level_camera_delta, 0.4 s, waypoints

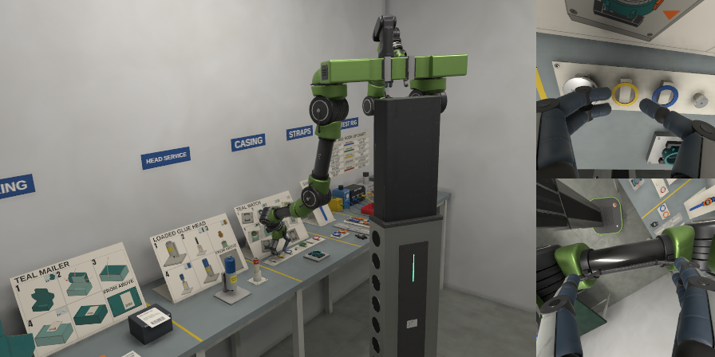R 595 21 1871, 0 100 0, -24 0 97, 126, tips 0 -75 146, 12 74 147, -12 74 147. L 18 845 1910, 2 100 2, 70 -3 71, 34, tips 0 26 129, 12 -25 131, -12 -25 131. Base. Camera 1673, -1 23 97, 100 6 0

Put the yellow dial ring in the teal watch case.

R500500500 L499514500500500500499t500499500i500501500m500500500 B500500500
